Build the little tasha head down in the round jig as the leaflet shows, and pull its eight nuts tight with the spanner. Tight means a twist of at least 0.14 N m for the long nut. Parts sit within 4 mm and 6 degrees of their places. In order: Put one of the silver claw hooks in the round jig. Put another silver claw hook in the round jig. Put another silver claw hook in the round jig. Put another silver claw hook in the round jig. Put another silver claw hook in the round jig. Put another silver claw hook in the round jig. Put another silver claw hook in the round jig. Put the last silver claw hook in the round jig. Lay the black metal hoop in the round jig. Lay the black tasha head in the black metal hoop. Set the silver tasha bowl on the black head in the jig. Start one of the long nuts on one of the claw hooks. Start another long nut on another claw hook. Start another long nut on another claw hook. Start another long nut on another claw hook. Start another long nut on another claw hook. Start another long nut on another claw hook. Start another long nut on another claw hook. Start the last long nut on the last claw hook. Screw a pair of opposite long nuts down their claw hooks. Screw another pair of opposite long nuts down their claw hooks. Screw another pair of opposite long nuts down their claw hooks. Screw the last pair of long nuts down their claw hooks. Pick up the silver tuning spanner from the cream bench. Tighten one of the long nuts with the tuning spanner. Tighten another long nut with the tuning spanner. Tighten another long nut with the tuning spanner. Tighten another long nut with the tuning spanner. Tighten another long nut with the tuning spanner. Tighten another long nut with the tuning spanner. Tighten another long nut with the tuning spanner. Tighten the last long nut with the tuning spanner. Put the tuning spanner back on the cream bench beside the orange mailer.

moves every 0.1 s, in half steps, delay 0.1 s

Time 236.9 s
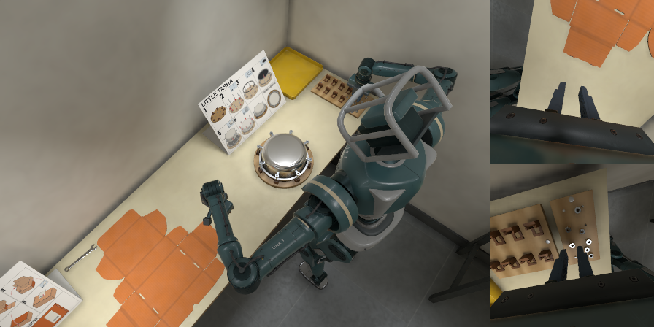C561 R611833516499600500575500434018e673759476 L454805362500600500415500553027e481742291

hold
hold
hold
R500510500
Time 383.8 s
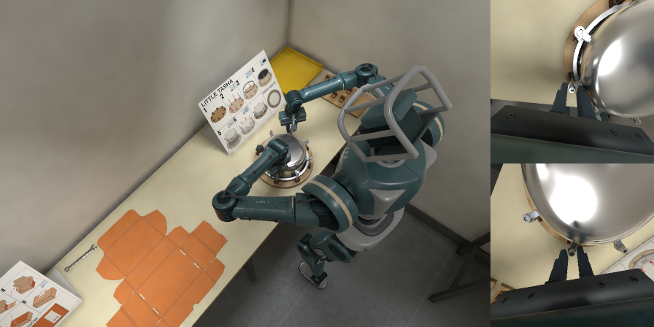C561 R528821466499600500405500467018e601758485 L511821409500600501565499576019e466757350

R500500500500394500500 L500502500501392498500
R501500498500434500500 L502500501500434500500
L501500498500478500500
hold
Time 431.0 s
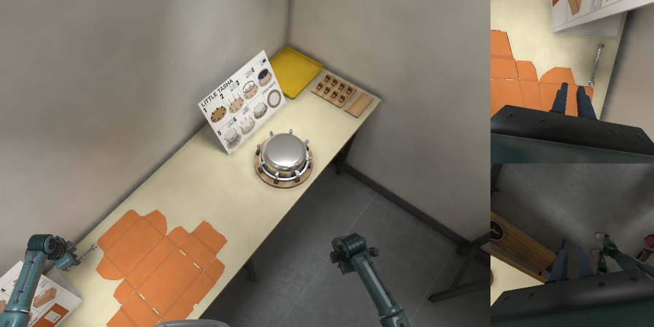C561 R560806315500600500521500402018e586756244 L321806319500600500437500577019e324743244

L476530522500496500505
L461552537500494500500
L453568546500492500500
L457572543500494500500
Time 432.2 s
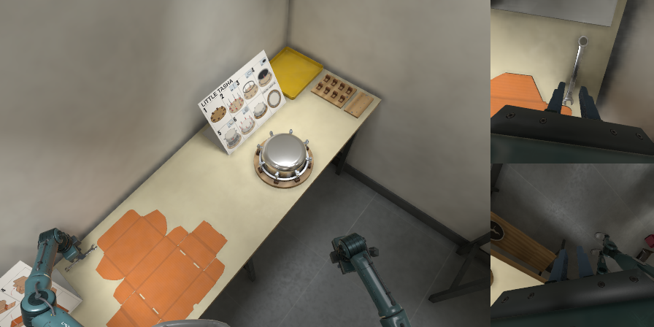C561 R560806315500600500521500402018e586756244 L306837333501600500431500572028e334748272

hold
L500514500
L502528501
L502530504
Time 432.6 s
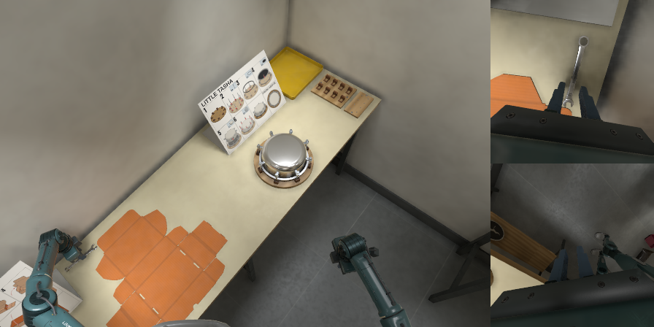C561 R560806315500600500521500402018e586756244 L307839333500600500431500573028e334749272

L501526503503500499500
L500516500
L500506500500500500472
L500500500
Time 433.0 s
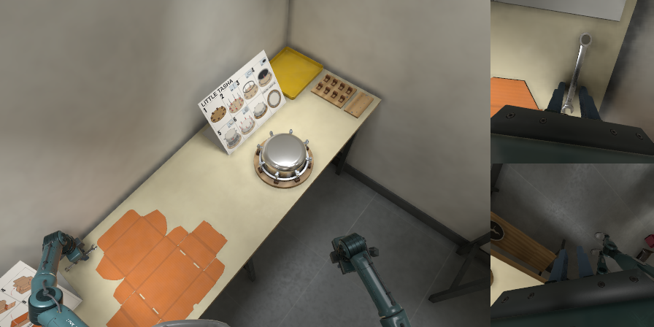C561 R560806315500600500521500402018e586756244 L307844333501600501431500573028e336752274

hold
hold
L500500500
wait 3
L500476500
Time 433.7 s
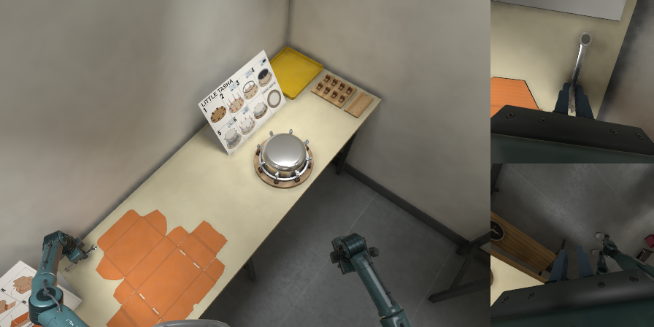C561 R560806315500600500521500402018e586756244 L307844333501600501431500573013e336752274

L501450498e483466482
L507428493e475454465
L514414486
L530412472
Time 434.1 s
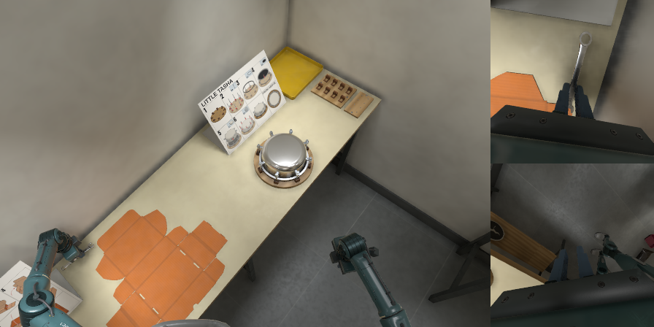C561 R560806315500600500521500402018e586756244 L307834333500600501431500573013e333746270

L543416461
L548428457
L549440458
L538456468
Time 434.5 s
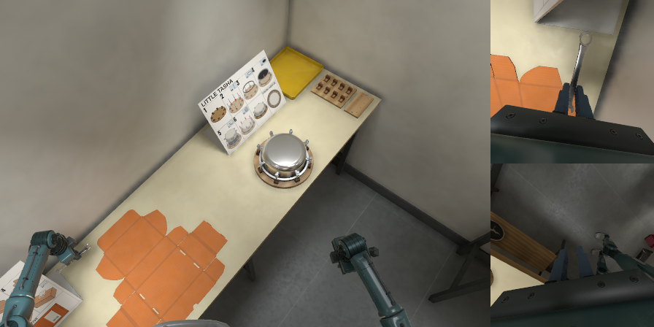C561 R560806315500600500521500402018e586756244 L316815325500600501431499573013e326742252

L524472478
L512488489
hold
hold
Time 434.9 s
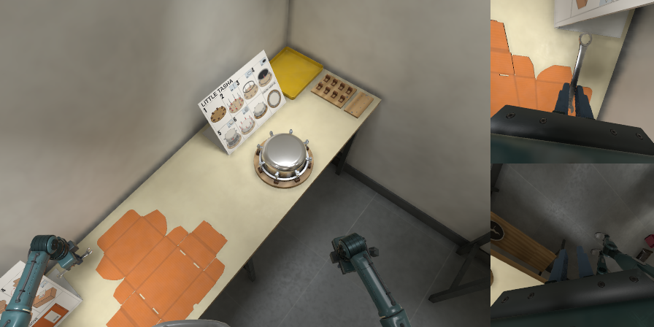C561 R560806315500600500521500402018e586756244 L322808320501600501431500573013e324744245

hold
B501499501
B502497502
B503495503
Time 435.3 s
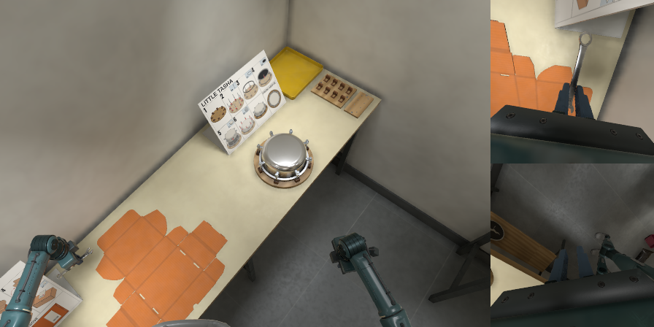C561 R560806315500600500521500402018e586756244 L322809320501600501431500572013e325744245

B504493504
B506491506
B507489508
B508488509
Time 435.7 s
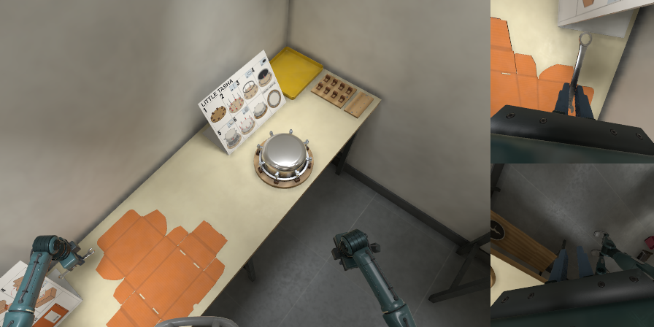C561 R562806318500600500523500403018e589756247 L324809320501600501430500571013e327744245

B509486510
B511484511
B512482512
B513480513
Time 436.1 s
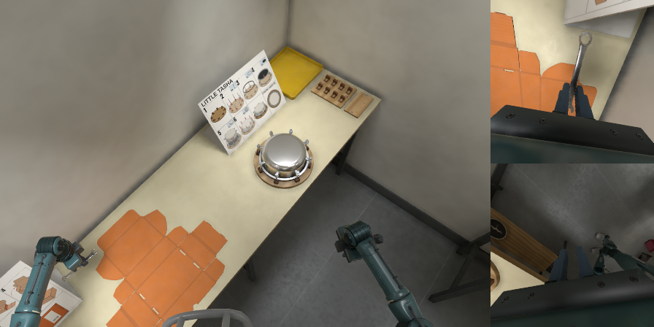C561 R566806325500600500526500403018e595756254 L327809319501600501428500569013e333744244

B513478514
B515477516
B516476517
B517474518
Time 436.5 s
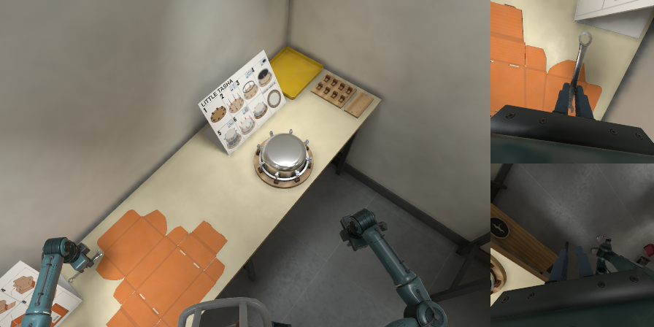C561 R571806335500600500530500405018e603756265 L333809317501600501425500566013e342744243

B518472519
B519471520
B520470520
B521469521
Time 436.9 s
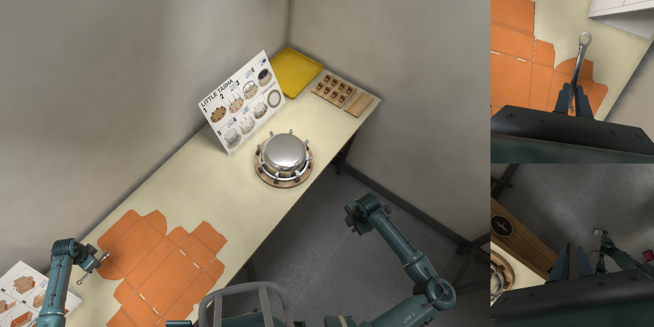C561 R577806348500600500536500407018e613756280 L341809317501600501421500561013e354744243

B522468522
B523466523
B523465524
B523465524
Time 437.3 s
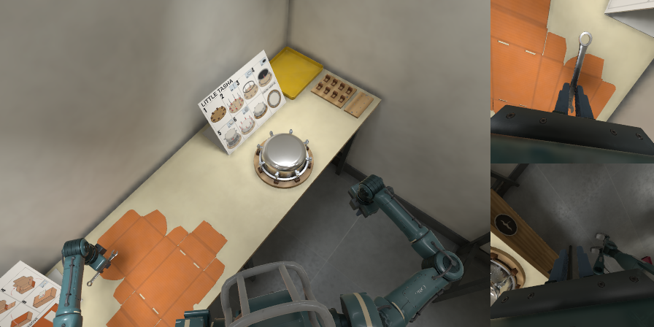C561 R583806364500600500542500409018e623756298 L350809316501600501417500555013e367744244

B524464525
B525463526
B525463526
B525462526
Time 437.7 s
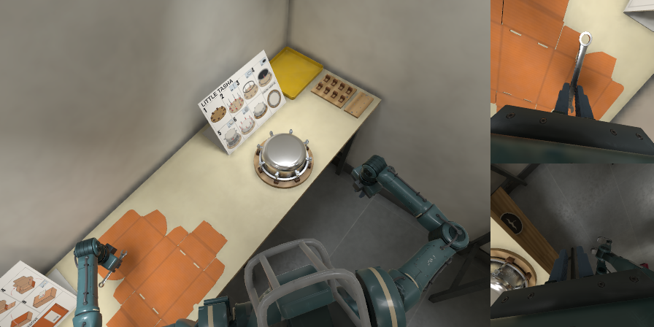C561 R588806382500600500549500413018e633756320 L359809316501600501413500549013e383744245

B525461526
B526461526
B526462526
B526461527
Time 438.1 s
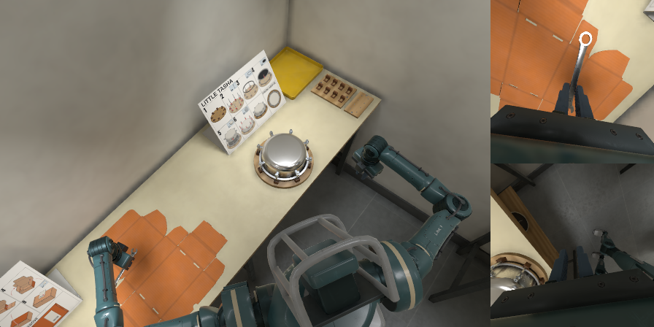C561 R593806402500600500556500417018e642756343 L370808317500600501409500541013e399744248

B526461527
B526461527
B526461527
B526461527
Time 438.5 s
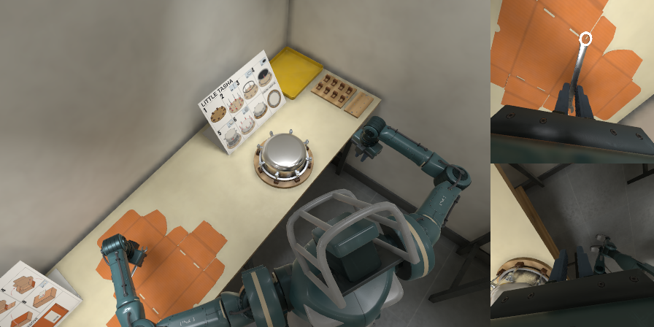C561 R595806422500600500563500422018e650756367 L380809319500600501406500534013e415744253

B526462526
B526462526
B525462526
B525463526
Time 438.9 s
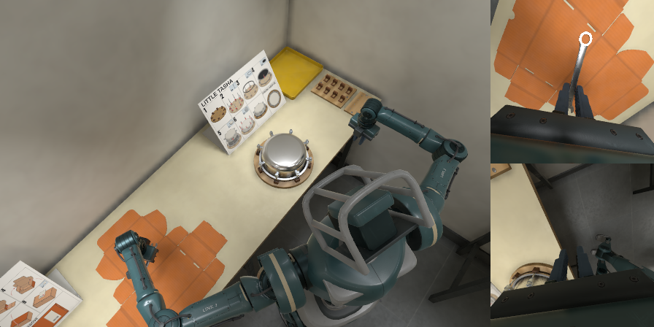C561 R596806442500600500569500428018e655756392 L390809322500600501403500526013e430744258

B524464525
B523465524
B523465523
B522467522
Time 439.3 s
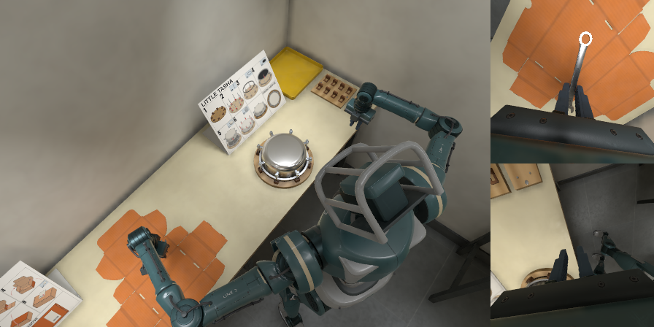C561 R595806461500600500575500433018e658756416 L399809325500600501402500518013e444744265

B521468522
B521469522
B520470521
B519471520
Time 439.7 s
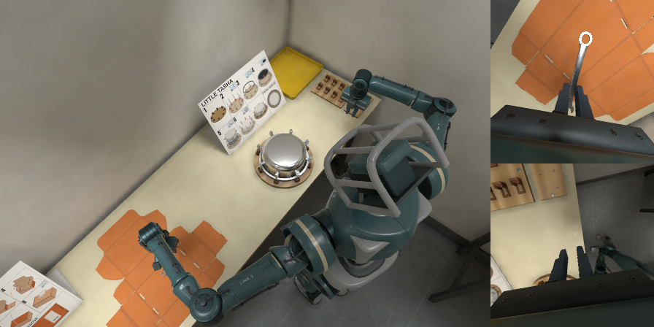C561 R593806477500600500579500439018e659756437 L407809328500600501401500512013e456744272

B518472519
B517474517
B516476516
B515477516
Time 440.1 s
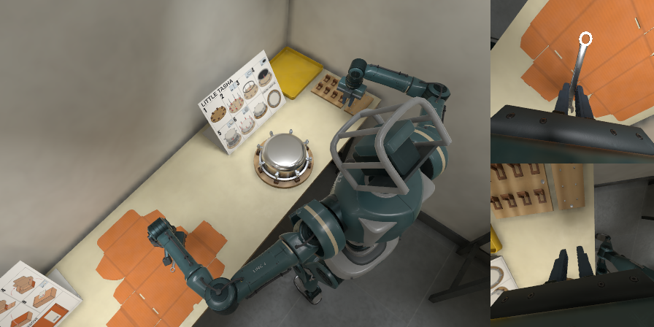C561 R591806491500600500582500443018e658756455 L413809332500600501400500506013e466744278

B514479515
B513481513
B512482512
B510484511
